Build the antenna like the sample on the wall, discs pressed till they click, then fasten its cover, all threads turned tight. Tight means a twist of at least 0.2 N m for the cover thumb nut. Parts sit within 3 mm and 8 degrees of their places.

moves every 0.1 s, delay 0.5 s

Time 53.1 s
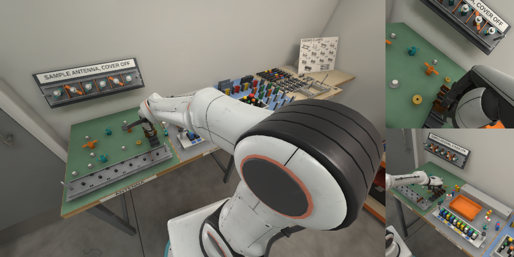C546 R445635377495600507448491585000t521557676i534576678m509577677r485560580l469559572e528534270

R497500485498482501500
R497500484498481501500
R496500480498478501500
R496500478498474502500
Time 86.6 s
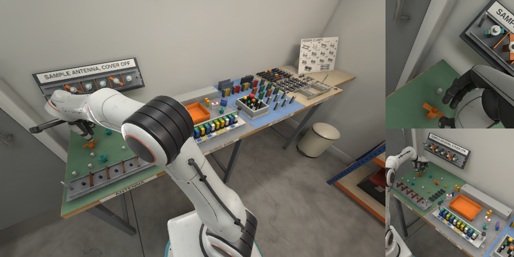C546 R372637369498600502438498578028t521542676i534591678m509591678r486557594l470555584e485548295

Rr499500496l500500497
Rt506500501i498500500m499493497r500500496l500500497
Ri498500500m500493497r500500497
Rm500494497r500500497l501499498
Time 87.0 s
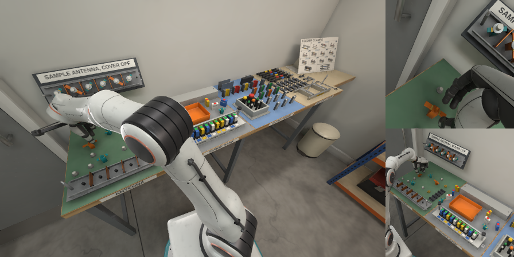C546 R372637369498600503437497578028t521542676i534591678m509591678r486557594l470555584e485548295

Rt501500500m500494497r500499497l501500498
Rm500494497l501500498
Rm500494497r500499498l501499498
Rm500494496r500499497
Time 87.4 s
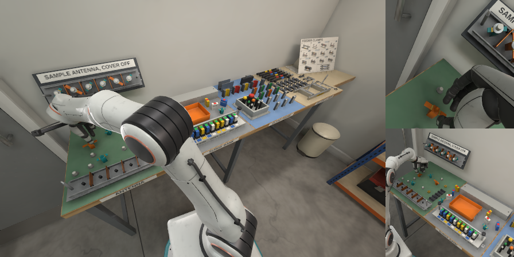C546 R372637369498600503437497578025t527542677i532592678m507584675r485556590l470555581e485548295

Rm500494496
Rm500494496
Rm500494496
Rm500494496
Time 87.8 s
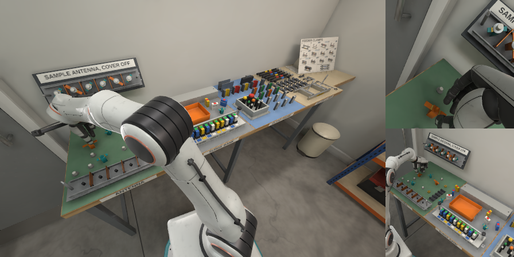C546 R372637369498600503437497578020t530542677i530591678m507576671r486555587l470554578e485548295

Rm500494496
Rm500495496
R501498499m501495496
Rm501495496
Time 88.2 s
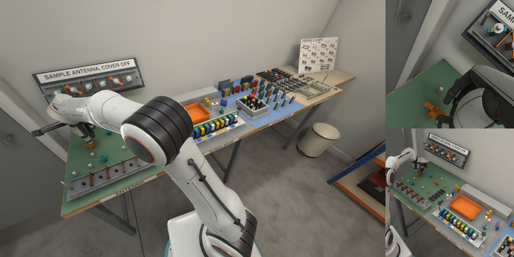C546 R372637369498600503437497578016t530542677i530591678m507567665r486554584l470553577e485548295

Rm500495495
Rm500495495
Rm500495495
R500501499m500495495
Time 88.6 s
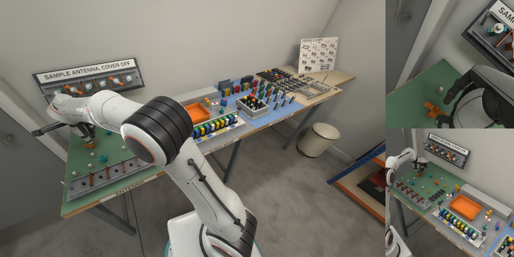C546 R372637369498600503437497578012t530542677i530591678m507560660r486554584l470553577e485548295

R497506497500501500500m500495495
R495510496m500496495
R496513497m500496495
R498513498m500496495
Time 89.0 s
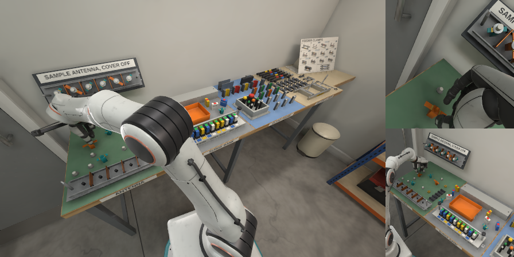C546 R372637369498600503437497578009t530542677i530591678m507554654r486554584l470553577e485548295

R500512498m500496495
R501507499m500496495
R502503499m500496495
Rm500496495
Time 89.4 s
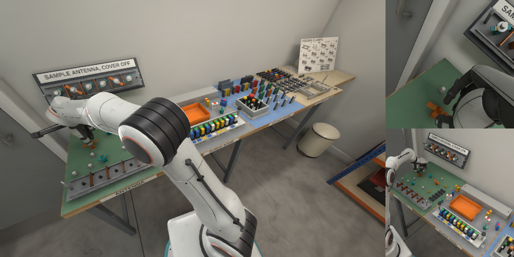C546 R370641368499600503438497578006t530542677i530591678m508547647r486554584l470553577e483550295

Rm500497495
Rm500497495
Rt500505500i501497500m500498496
Rm500499496
